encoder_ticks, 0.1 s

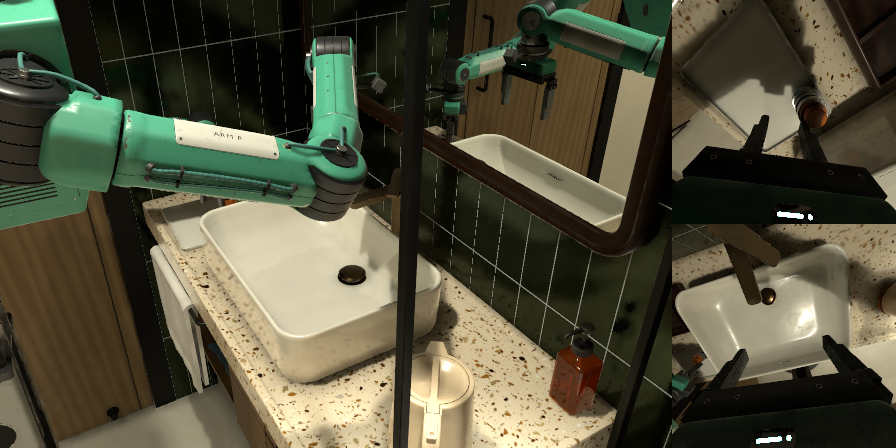R joints 69 8 -70 81 -114 102 -113, 607 45 1178, 0 0 -100, 0 -100 0, 110. L joints -7 35 1 98 35 -90 49, 425 472 908, 0 0 -100, 72 -70 0, 44. Torso joints 898. Base. Camera 138 -1040 1746, 33 78 -52, 91 -41 -3
2830,2134,1248,2968,750,3208,763,110,1971,2449,2062,3162,2444,1023,2610,44,898,0,0,2048

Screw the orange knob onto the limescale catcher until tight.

2830,2134,1248,2968,750,3208,763,110,1977,2370,2132,3162,2372,980,2856,44,898,0,0,2048
